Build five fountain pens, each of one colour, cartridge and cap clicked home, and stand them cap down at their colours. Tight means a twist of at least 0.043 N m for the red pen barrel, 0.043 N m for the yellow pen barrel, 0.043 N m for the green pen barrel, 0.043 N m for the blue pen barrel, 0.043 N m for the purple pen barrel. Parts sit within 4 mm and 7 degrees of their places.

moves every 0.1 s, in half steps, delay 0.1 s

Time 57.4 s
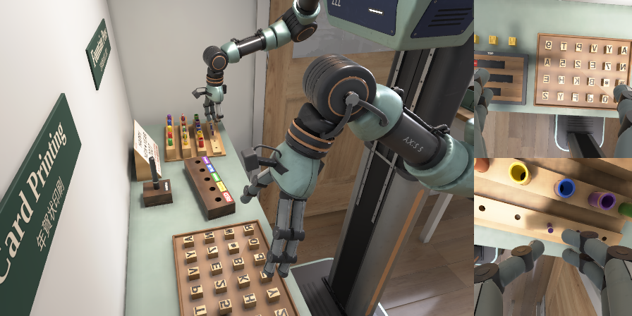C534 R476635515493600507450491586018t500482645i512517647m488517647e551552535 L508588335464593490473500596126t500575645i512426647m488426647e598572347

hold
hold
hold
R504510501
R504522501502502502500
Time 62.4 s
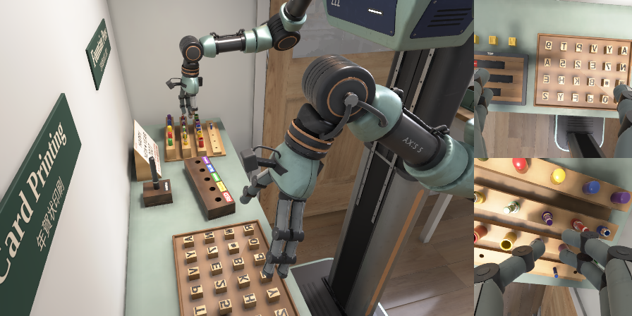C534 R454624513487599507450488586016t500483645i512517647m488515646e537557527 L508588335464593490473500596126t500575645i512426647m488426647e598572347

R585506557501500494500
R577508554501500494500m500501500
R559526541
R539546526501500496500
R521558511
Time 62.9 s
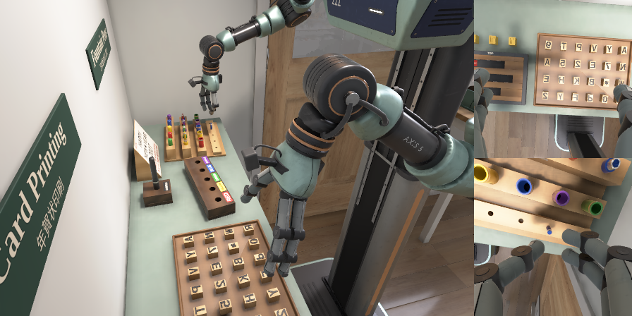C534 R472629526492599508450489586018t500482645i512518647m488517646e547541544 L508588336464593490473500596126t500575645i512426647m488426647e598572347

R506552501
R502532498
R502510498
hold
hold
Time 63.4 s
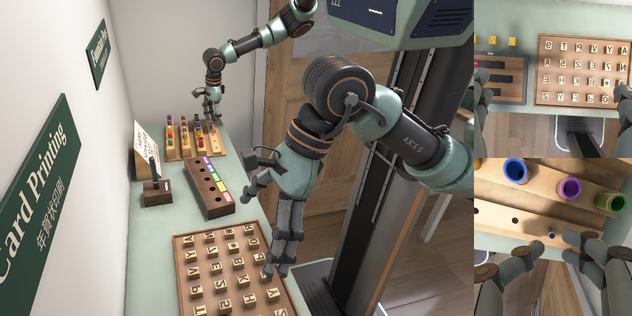C534 R473638527493599508449490586018t500482645i512518647m488517646e549549538 L507588335464593490473500596126t500575645i512426647m488426647e598572347

R502510500500502500500
R502522500
R502526498
R502522498
R502512500
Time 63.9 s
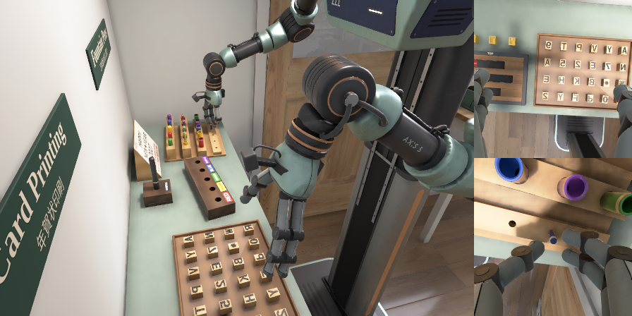C534 R473643527493599508450490586018t500482645i512518647m488517646e549552535 L508588335464593490473500596126t500575645i512426647m488426647e598572347

hold
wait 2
R502498498t500504500i500494499m500495500
hold
Rt500504500i500495500
Rt500504500i500496500m500495500
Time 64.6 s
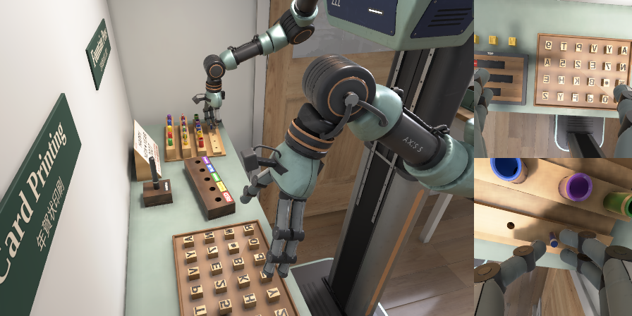C534 R474644527493599508450490586012t500485645i512514646m488514647e549553533 L508588335464593490473500596126t500575645i512426647m488426647e598572347

Rt500504500i500496500m500495500
Rt500504500i500495500m500495500
Rt500504500i500495500m500495500
R502492500t500500501i500499500m500498500
R502470498t500503498i500497498m500498498
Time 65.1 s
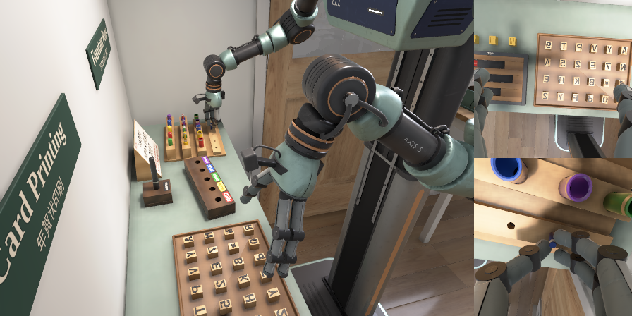C534 R473644527493599508450490586001t500490645i512509647m488507647e549553533 L508588335464593490473500596126t500575645i512426647m488426647e598572347

R500442500t500507496i500494497m500496497
R485420504500498502500t500510495i500492496m500494497
R467416507t500508496
R435436513501500504500i500491496
R412468517503500507500t500507497
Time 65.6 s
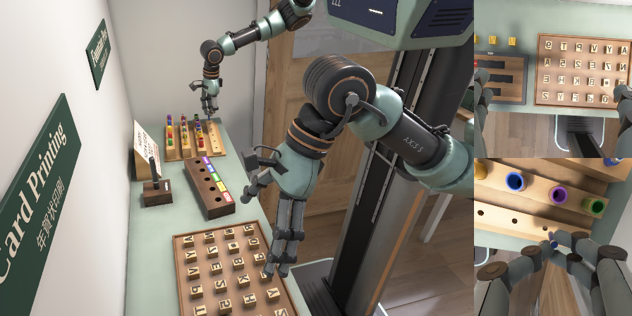C534 R470629527492599508450489586000t500492644i512508646m488502644e546543543 L508588335464593490473500596126t500575645i512426647m488426647e598572347

R402488520503500509500
R404496518503500509500
R431506512501500506500
R456512508
R483510506
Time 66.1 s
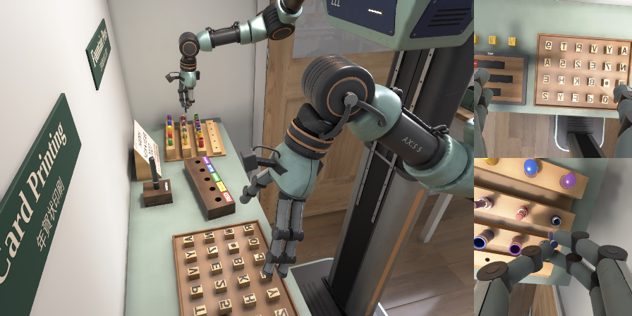C534 R447626532487599509450485586000t500493644i512508646m488502644e533550532 L507588335465593490473500596126t500575645i512426647m488426647e598572347

R498502502502500502500
hold
hold
R502500502498500498500
R501500504495500495500
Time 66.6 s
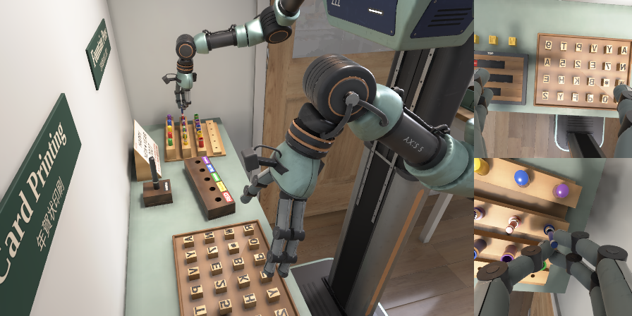C534 R445627533485598510451484585000t500493644i512508646m488502644e531552530 L508588335464593490473500596126t500575645i512426647m488426647e598572347

R502502502
R502502500
R502508498
R502512498
hold
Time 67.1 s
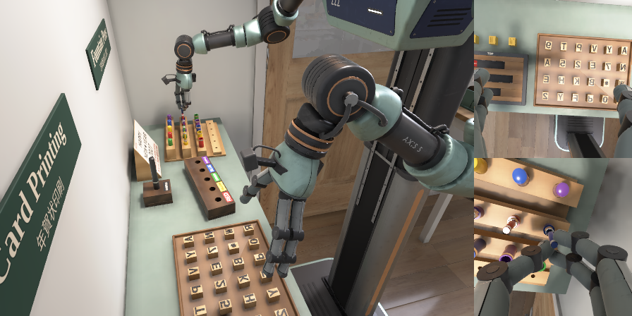C534 R445629533488599507450488586000t500493644i512508646m488502644e529552529 L508588335464593490473500596126t500575645i512426647m488426647e598572347

hold
hold
hold
R504502501t500505498i500493497
R504504501t500502499i500497499m500499500
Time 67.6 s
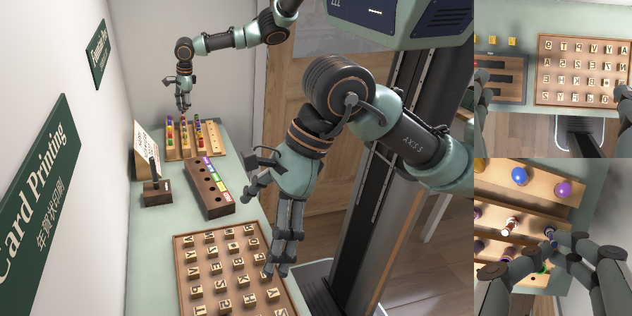C534 R445630533488599507450487586000t500492644i512508646m488502644e529553529 L508588335464593490473500596126t500575645i512426647m488426647e598572347

R502504498t500499500i500501500m500501500
R500496498t500498500i500502500m500502500
R502474498t500497500i500503500m500504500
R504452501500496500500t500496500i500504500m500505500
R508450501502478500500t500487501i500512500m500516502
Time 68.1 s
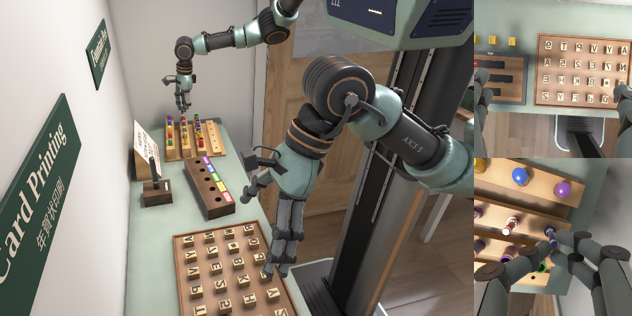C534 R445628533487599507450487586001t500489644i512511647m488505644e529552529 L507588335464593490473500596126t500575645i512426647m488426647e598572347

R512464502502456502500t500483501i500516500m500521502
R518480501504428503500m500518502
R520488499504408503500
R522494499504396503500t500497500
R522494499503392505500m500502500
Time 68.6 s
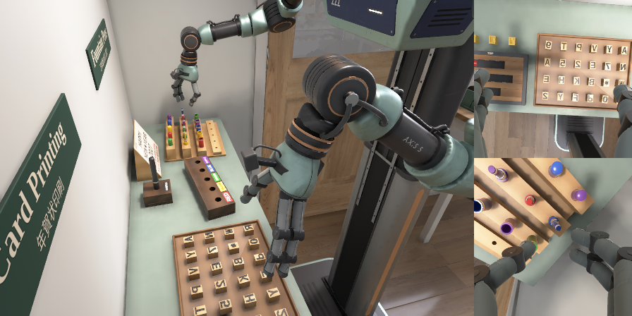C534 R448622533483599502412484545037t500472645i512527647m488526646e534545538 L508588335464593490473500596126t500575645i512426647m488426647e598572347

R522494499503392505500
R521494497501394504500m500501500
R519496495499396504500
R519494495499394506500
R519494495499394506500
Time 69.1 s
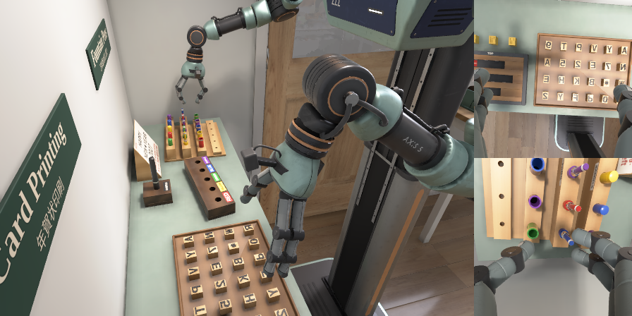C534 R453621532485598487413480456039t500471645i512528647m488528646e537538544 L508588335464593490473500596126t500575645i512426647m488426647e598572347

R519494495499394506500
R520494491497394504500
R522494489495394503500
R522494489495392503500
R522494487496390501500
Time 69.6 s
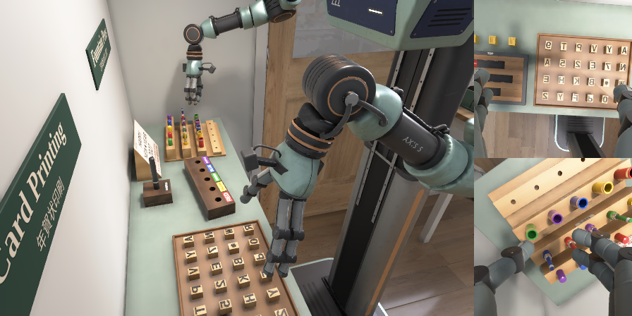C534 R458620531499597475486476404039t500471645i512528647m488528646e534538544 L508588335464593490473500596126t500575645i512426647m488426647e598572347

R522494487496390501500
R524494485496388499500
R526494486496390499500
R528494486496392499500
R526496488496406497500
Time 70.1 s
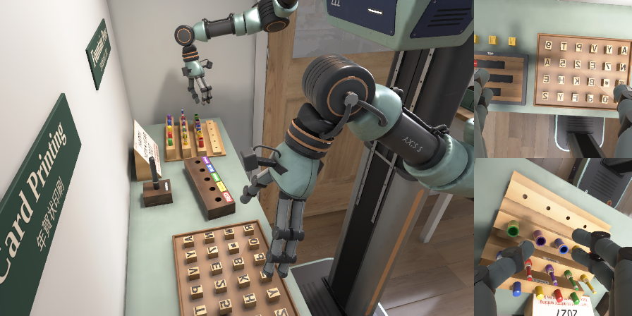C534 R464619528521596482571472435039t500471645i512528647m488528646e529544537 L507588335464593490473500596126t500575645i512426647m488426647e598572347

R522496489496422497500
R513496494498452498500
hold
R502498498500496500500
hold
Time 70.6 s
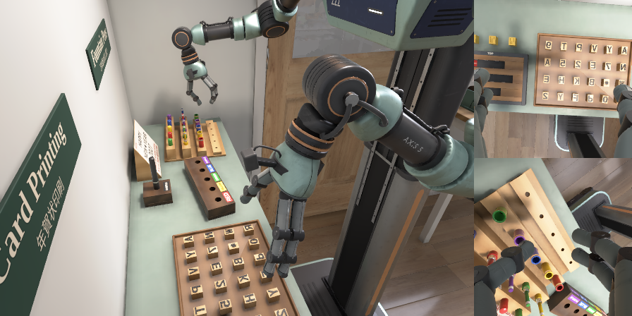C534 R468619526529595492592470475039t500471645i512528647m488528646e529548533 L508588335464593490473500596126t500575645i512426647m488426647e598572347

hold
Rt500493501i500507501m500507501
Rt500471502i500528502m500528502
Rt500447494i500554494m500554494
Rt500440481i500558485m500558485
Rt500456479i500546480m500547480
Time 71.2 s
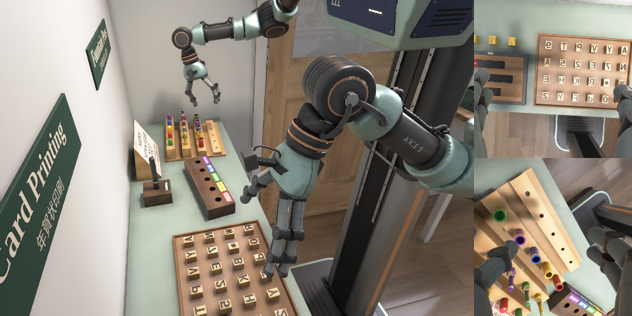C534 R467619526529595492592470475096t500443647i512556649m488556649e529548533 L508588335464593490473500596126t500575645i512426647m488426647e598572347

Rt500477485
hold
hold
Rt500494494i500502498
Rt500498498i500501499
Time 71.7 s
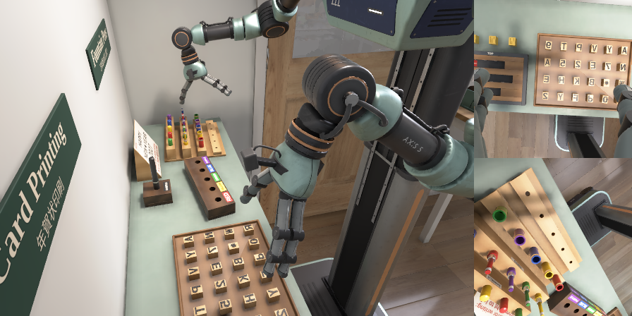C534 R467619526529595492592470475126t500400628i512601630m488602629e529548533 L508588335464593490473500596126t500575645i512426647m488426647e598572347

R504506501
R504516499
R502524498
R503524496
R504520499
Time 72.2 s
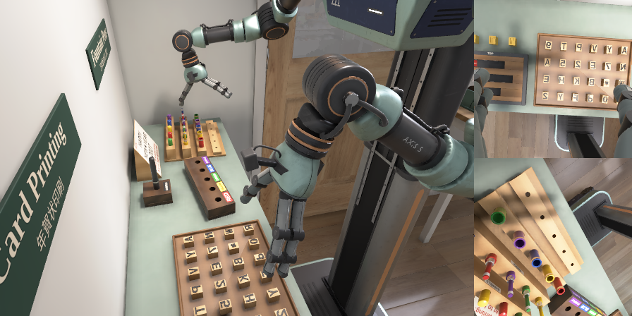C534 R468622526529595492592470475126t500397626i512602629m488602629e528550532 L508588335464593490473500596126t500575645i512426647m488426647e598572347

R504514499500500498500
R504510501499500496500
R506510501499500494500t500501500
Rt500502501
R508510501t500502501
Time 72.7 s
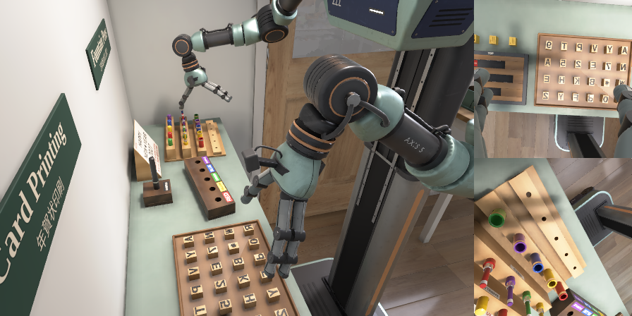C534 R468625526529595492592470475126t500397625i512602629m488602629e528551529 L508588335464593490473500596126t500575645i512426647m488426647e598572347

R508510503497502491500
hold
hold
R510514501498500488500
R512518502496500485500
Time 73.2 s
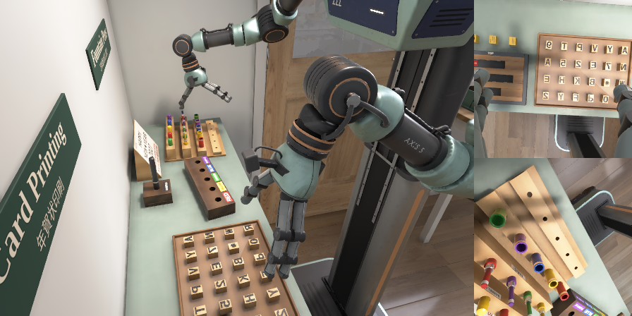C534 R467625526529595492592470474126t500398625i512602629m488602629e528551529 L508588335464593490473500596126t500575645i512426647m488426647e598572347

R514522502495500481500
R516524504495502479500
R516526504
Rt500501501
hold
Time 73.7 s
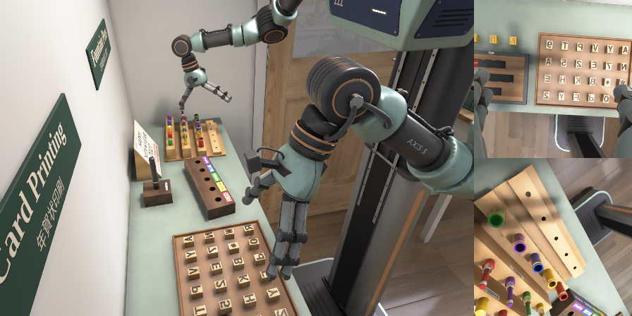C534 R468625526530595492592469475126t500398625i512602629m488602629e526552528 L508588335464593490473499596126t500575645i512426647m488426647e598572347

hold
R509514507498502486500
R505504505499500492500
R503496505499500496500
R502486500498500498500
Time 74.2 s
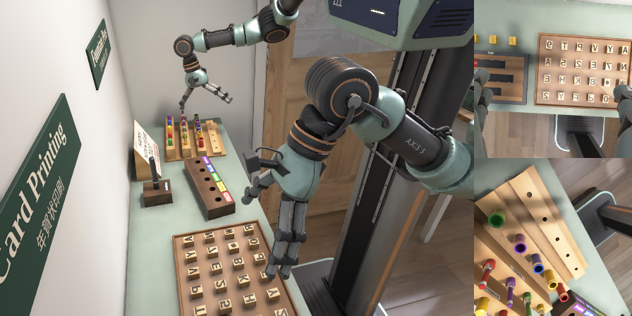C534 R468626526528596493592472475126t500398625i512602629m488602629e529551530 L508589335464593490473500596126t500575645i512426647m488426647e598572347

R503476494
R506470487
R509478469
R513492451t500499500
R514502447
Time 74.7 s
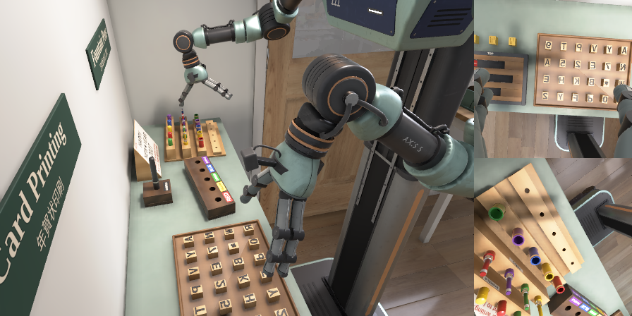C534 R468621523528596492592471475126t500399626i512602629m488602629e530550532 L508588335464593490473500596126t500575645i512426647m488426647e598572347

R511504453
R508502471
hold
hold
hold
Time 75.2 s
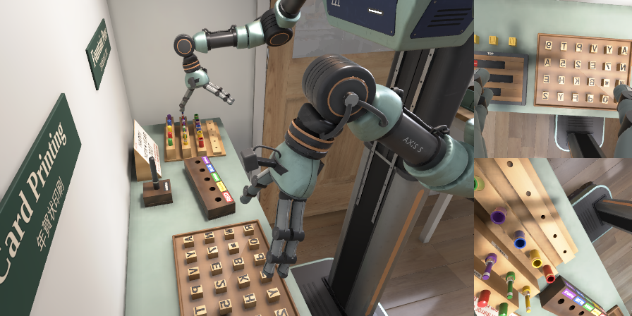C534 R470622514529596492592470475126t500398626i512602629m488602629e531554528 L508588335464593490473500596126t500575645i512426647m488426647e598572347

hold
R502506500
R502516500
R504518501500500498500
R504516501499500494500
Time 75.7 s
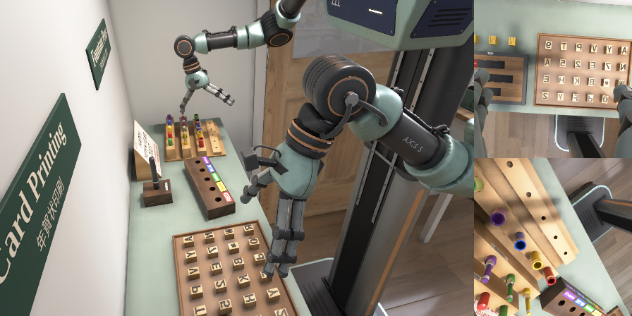C534 R470624514529596492592470475126t500398626i512602629m488602629e531554528 L508588335464593490473500596126t500575645i512426647m488426647e598572347

R506514501498502490500t500501500
R510518503498502488500
R511524506496500485500t500502501
R511526506496500483500
R514526504
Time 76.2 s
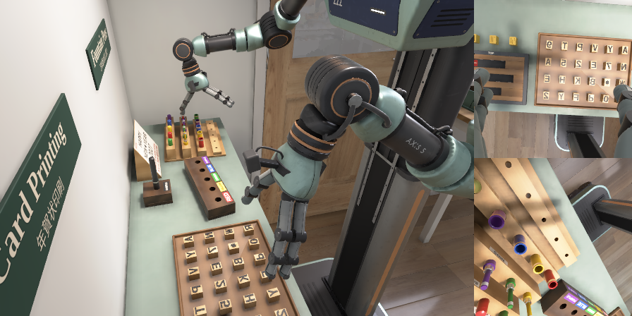C534 R470625515530595492591469474126t500398625i512602629m488602629e529555525 L508588335464593490473500596126t500575645i512426647m488426647e598572347

Rt500501501
hold
R511524506495502479500
Rt500502501
hold
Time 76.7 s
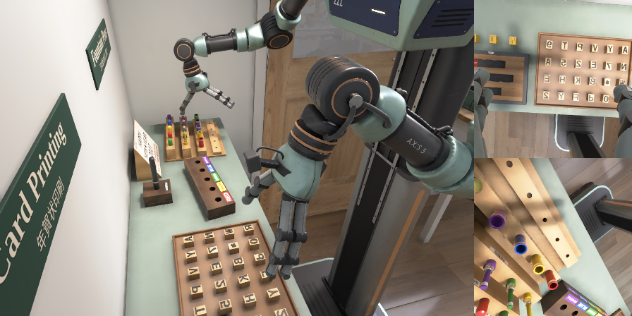C534 R470626514529595492592470474126t500397625i512602629m488602629e530555526 L508588335464593490473500596126t500575645i512426647m488426647e598572347

R511522506
R510514503496500485500
R506504501497500493500
R504496503499500496500
R502486500499500496500
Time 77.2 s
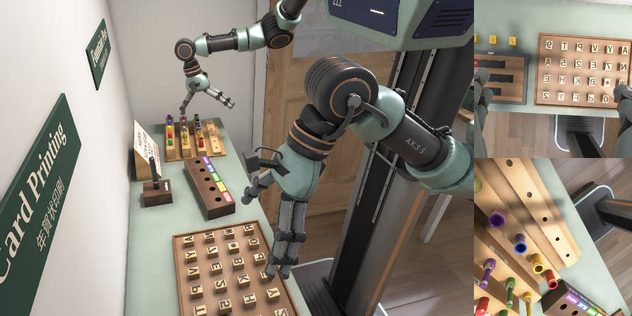C534 R470626514527596493592472474126t500399626i512602629m488602629e532555527 L508589335464593490473500596126t500575645i512426647m488426647e598572347

R503476492499500496500t500500501
R506470485t500499500
R511480469
R513494455
R512504447500500500500
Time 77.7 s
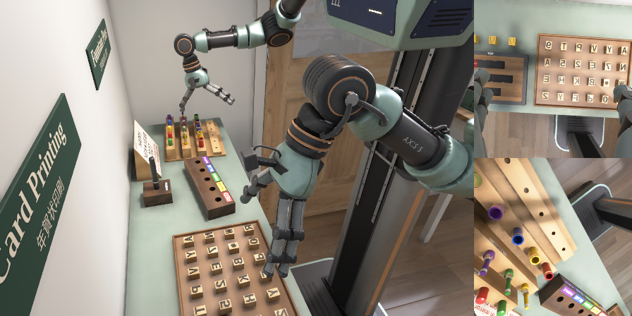C534 R470621511528596492592471474126t500398626i512602629m488602629e532554528 L508588335464593490473500596126t500575645i512426647m488426647e598572347

R511502453
R508500471
R506500489
hold
hold
